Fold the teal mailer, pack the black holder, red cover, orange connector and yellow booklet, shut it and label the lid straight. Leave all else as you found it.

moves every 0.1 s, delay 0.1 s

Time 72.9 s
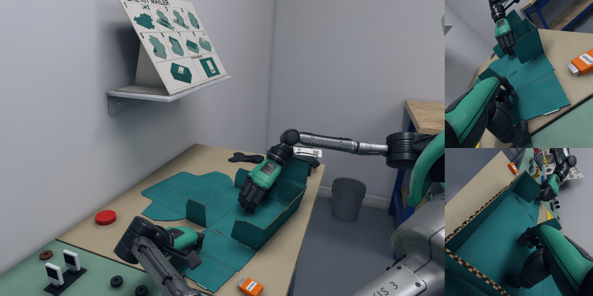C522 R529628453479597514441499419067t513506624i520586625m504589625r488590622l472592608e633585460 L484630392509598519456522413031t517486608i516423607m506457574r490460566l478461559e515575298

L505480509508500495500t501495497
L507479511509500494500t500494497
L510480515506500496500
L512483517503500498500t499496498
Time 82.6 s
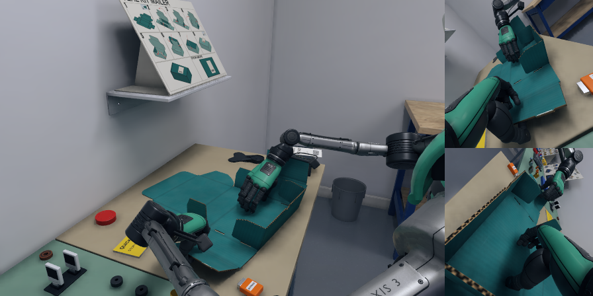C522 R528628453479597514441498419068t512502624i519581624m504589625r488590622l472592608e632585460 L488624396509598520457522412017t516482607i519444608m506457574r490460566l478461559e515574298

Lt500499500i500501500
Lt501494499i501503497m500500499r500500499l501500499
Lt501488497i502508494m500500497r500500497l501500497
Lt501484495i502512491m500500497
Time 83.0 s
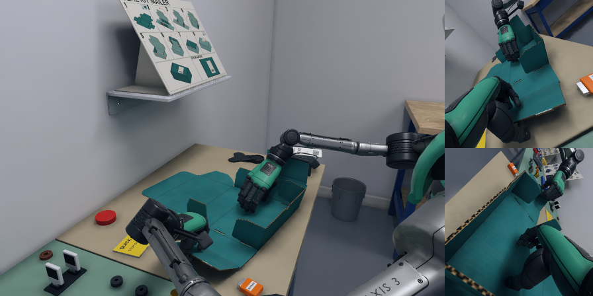C522 R528628453479597514441498419068t512502624i519581624m504589625r488590622l472592608e632585460 L488624396509598519457521412011t517479606i519448606m506457573r490460565l479461559e515574298

L498500502499500500500t501487495i502510493m500500497r500500497l501500497
L499493502497500501500t502486495i502512495m500500497r500500497
L501484504494500503500m500500497r500500497l500500498
L507476512492500504500t501488493i502514494m500500497r500500497l500500498
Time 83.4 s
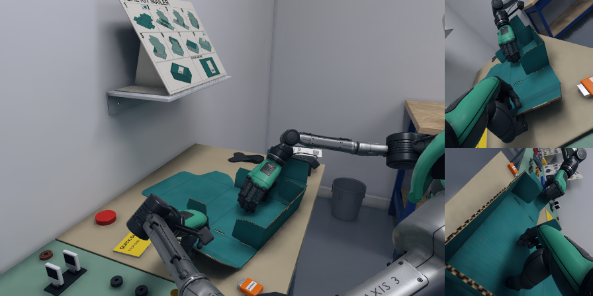C522 R528628453479597513441498419068t512502624i519581624m504589625r488590622l472592608e632585460 L489621396508598517457519412000t517469607i520452604m506457569r490460561l479461555e515573298

L514472523490500504500t501488491i503514491m500500497r500500497l500500498
L520476532491500503500i503515489m500500497l500499498
L524483537493500503500
L526487539495500502500m500500497r500499498l500499499e493499530
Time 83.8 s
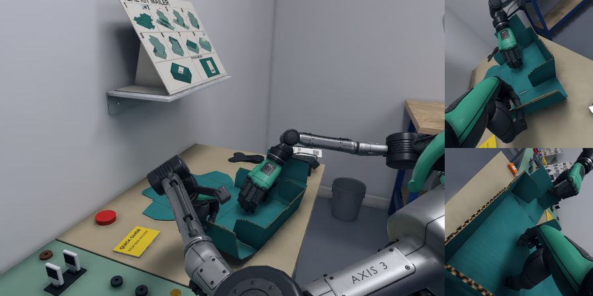C522 R528628453478597513441498419069t512501624i519581624m504589625r488590622l472592608e632585460 L496610406501600503456504410000t517469609i520455606m506454566r490460558l479460553e511570307

L528489542t502487489i503511490m500500498l500499499e495499532
L527490542500499499500
L527491543503499497500i503515486m500500499r499499499l500499499
L525496542506499496500
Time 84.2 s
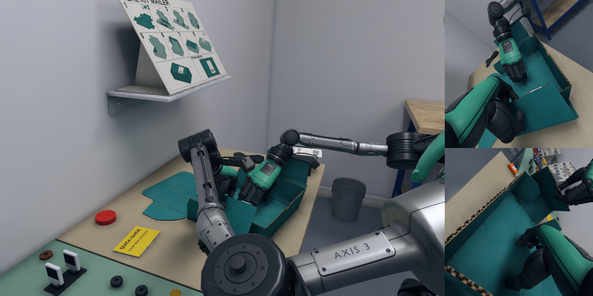C522 R528628453478597514441498419069t512501624i519581624m504589625r488590622l472592608e632585460 L506605419500600501455501410001t515467607i519449610m506454564r490459557l478459552e509569316

L523499539506499496500t504491493i505519483r499498499
L513502526505499497500t503494497
Lt502498501i505519482
L498501504
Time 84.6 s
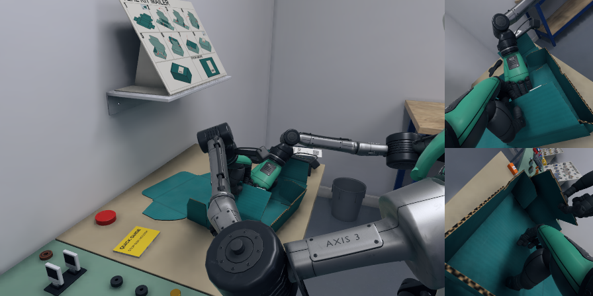C522 R528628453479597514441498419068t512502624i519581624m504589625r488590622l472592608e632585460 L514603431503600507456507411000t517462601i519449610m506455563r490457556l478458551e510572326

Lt501499502
hold
Lt501500501i503511491
Lt501500500i500501500
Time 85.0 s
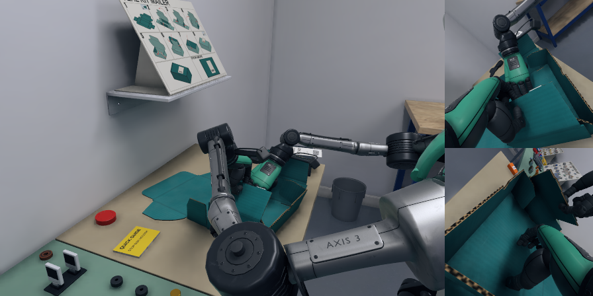C522 R528628453478597514441498419068t512502624i519581624m504589625r488590622l472592608e632585460 L515603431503600507456508411000t517462601i519449610m506455563r490457556l478458551e510572326

Lt500501500i500499500
Lt500502500i500499500
L497502502500500499500t500503501i500498500
Lt500503501i500498500
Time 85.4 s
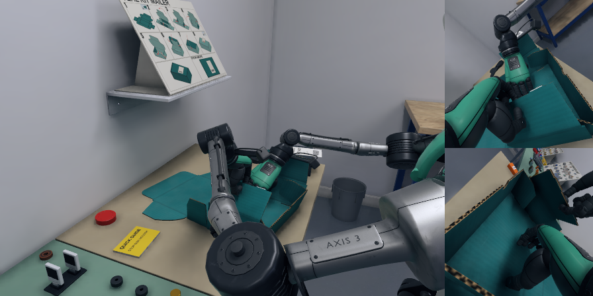C522 R528628453478597513441498419068t512502624i519581624m504589625r488590622l472592608e632585460 L514603431503600508456509411000t517464601i519447611m506455563r490457556l478458551e510572326

Lt499511503i498488498m500502503r500501504l500501503
Lt499518505i498483497m500502507
Lt497524507i498482497m500502507r500502507l501502506
Lm500500506l501501503
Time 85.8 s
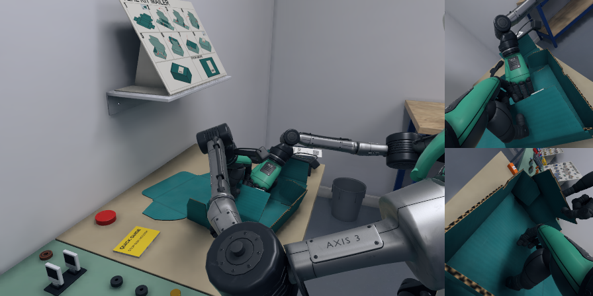C522 R528628453479597513441498419068t512502624i519581624m504589625r488590622l472592608e632585460 L514603431504600508456509411025t515483607i517430608m506457569r490459560l478460555e510572326

Lt499511502i500496499m500500505r500500503l500500503
Lt501503501m500500502r500500502l500500502
Lt502495499m500500503r500500502
Lt502491498m500499503
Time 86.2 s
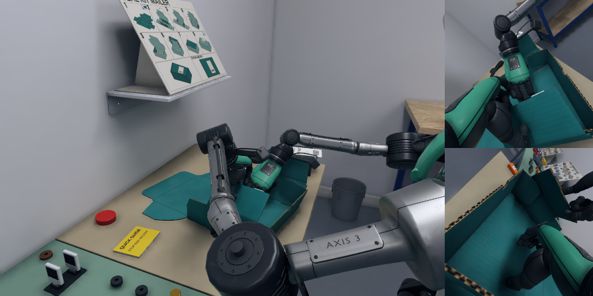C522 R528628453478597513441498419068t512502624i519581624m504589625r488590622l472592608e632585460 L514603431504600508456509411037t515493609i517426607m506457573r490459564l478460558e510572326

Lt501491497r500500501l501500501
Lt501494498r500500501
Lt500496499
hold
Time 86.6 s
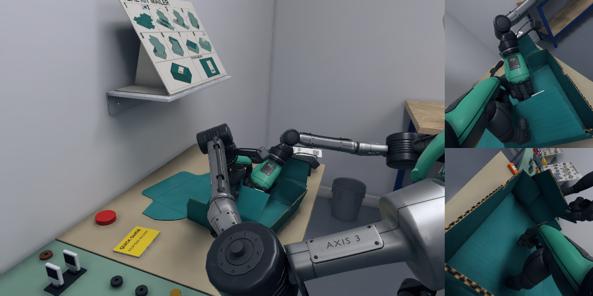C522 R528628453478597513441498419068t512502624i519581624m504589625r488590622l472592608e632585460 L514603431504600508456509411027t516483607i517426607m506456575r490459566l479460559e510572326

Lt501498500
Lm499500500
L496494501
L495481499m500500499
L491470494
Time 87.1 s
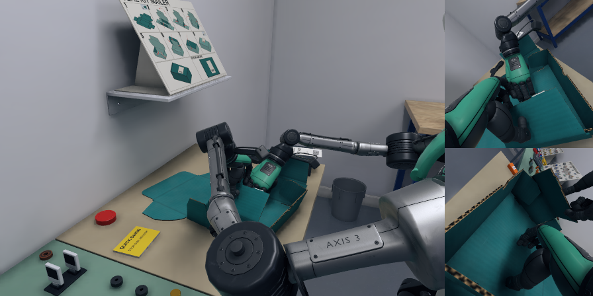C522 R528628453479597513441498419068t512502624i519581624m504589625r488590622l472592608e632585460 L514601431504600508456509411025t517481606i517426607m506456575r490459566l479460559e510572326

L486468489
L480470486
L476474483t499500500
L479481486
